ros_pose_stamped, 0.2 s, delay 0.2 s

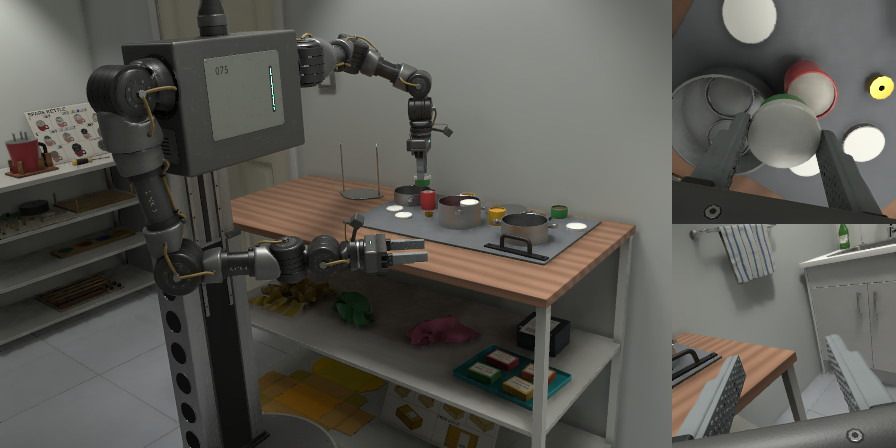R 476 137 932, 80 60 0, 60 -80 0, 64. L 100 747 916, 1 -1 -100, 39 -92 1, 53. Base. Camera 1183 -969 1438, -61 72 -32, 77 63 -7
right_pose: {position: {x: 0.4759, y: 0.1369, z: 0.9321}, orientation: {x: -0.669, y: -0.224, z: -0.671, w: 0.227}}
right_gripper: {position: 0.0644}
left_pose: {position: {x: 0.0996, y: 0.7473, z: 0.9162}, orientation: {x: 0.980, y: 0.198, z: 0.002, w: 0.005}}
left_gripper: {position: 0.0528}
base: {forward: 0.0000, left: 0.0000, turn_left: 0.000}

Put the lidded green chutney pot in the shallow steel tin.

right_pose: {position: {x: 0.4758, y: 0.1369, z: 0.9319}, orientation: {x: -0.669, y: -0.224, z: -0.672, w: 0.227}}
left_pose: {position: {x: 0.0645, y: 0.7946, z: 0.8973}, orientation: {x: 0.969, y: 0.248, z: 0.000, w: -0.001}}
left_gripper: {position: 0.0408}
